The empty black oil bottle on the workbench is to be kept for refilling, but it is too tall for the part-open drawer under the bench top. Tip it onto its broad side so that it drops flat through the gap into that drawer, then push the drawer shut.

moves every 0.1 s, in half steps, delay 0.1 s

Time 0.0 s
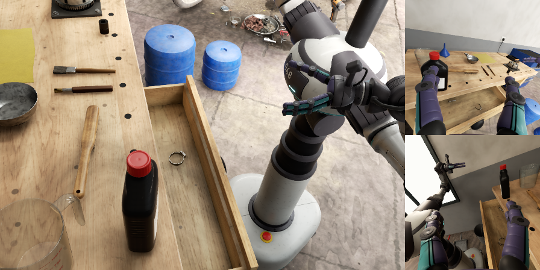C549 R503607451529513405406524475083t500450596i508549597m492549597e543606510 L544597358404514524521485597083t500550596i508451597m492451597e616632328

hold
L492504496500498500500t500496500i500504500m500504500
L478512491498492500500t500495500i500505500m500505500
L457522481496486498500t500495500i500505500m500505500
L437530474494480498500t500496500i500504500m500504500
L423538468492474498500t500496500i500505500m500505500
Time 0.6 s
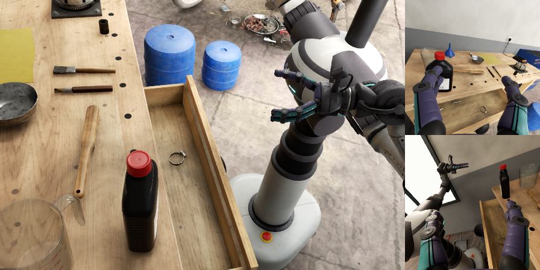C549 R503607451529513405406524475083t500450596i508549597m492549597e543606510 L537600355402515516514487598078t500545596i508456597m492456597e615631328

L415544464490472498500
L413544463492470498500t500497500
L411544461492470498500t500495501i500504501m500504501
L415542462490472498500t500483501i500514501m500514501
L423540466492474498500t500500499i500500499m500500499
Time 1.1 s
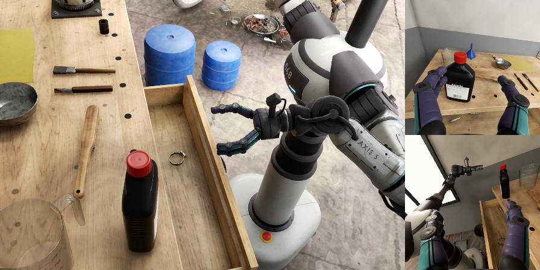C549 R503607451529513405406524475083t500450596i508549597m492549597e543606510 L514612344402518488487495599066t500539597i508462597m492462597e604626327

L439532474494478500500t500493500i500506500m500506500
L457522481494484500500t500508499i500493499m500493499
L476512489
hold
L500500500500498500500
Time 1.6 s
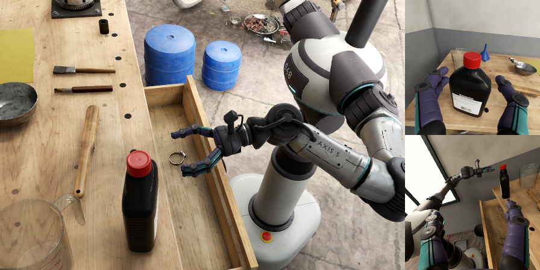C549 R503607451529513405406524475083t500450596i508549597m492549597e543606510 L501619339405517474473500596062t500537597i508464597m492464597e592624329

hold
hold
L498500500
L488502496
L478504493
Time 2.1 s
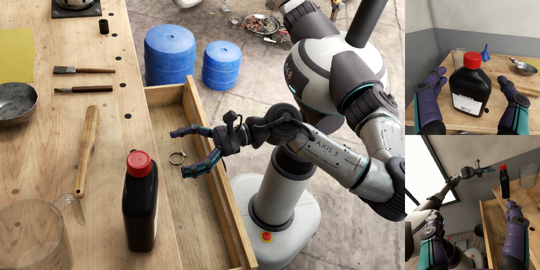C549 R503607451529513405406524475083t500450596i508549597m492549597e543606510 L501619338405517473472500596067t500539596i508461597m492461597e592624329

L466504489
L456506487t500498500i500501500m500501500
L454508487t500495500i500505500m500505500
L456508487500498500500
L464506489i500505500m500505500
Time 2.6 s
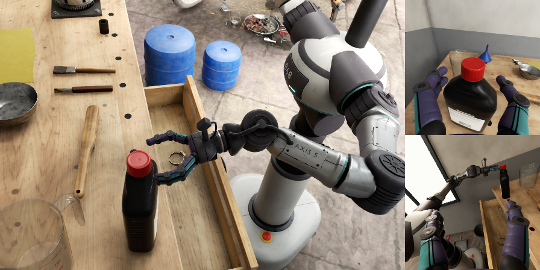C549 R503607451529513405406524475083t500450596i508549597m492549597e543606510 L490621335405517473472500596062t500537596i508464597m492464597e584623331

L474502493i500505500m500505500
L488502496t500499500i500505500m500505500
Lt500498500i500505500m500505500
Lt500497500i500505500m500505500
L500498500t500496500i500505500m500505500
